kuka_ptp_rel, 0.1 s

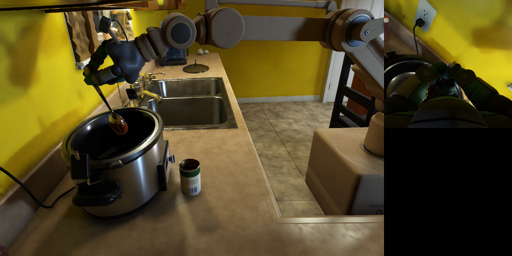R joints 76 51 85 -5 23 89, 247 -891 321, 19 -90 -39, -96 -25 11, 1, tips 0 -13 120, 8 5 119, -9 5 119. Torso joints 68. Camera 794 -643 446, -90 -5 -43, -3 100 -5

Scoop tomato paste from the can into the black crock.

PTP_REL {A1 1.53, A2 -0.50, A3 0.91, A4 5.75, A5 -0.21, A6 1.32}
GRIP(0.0)
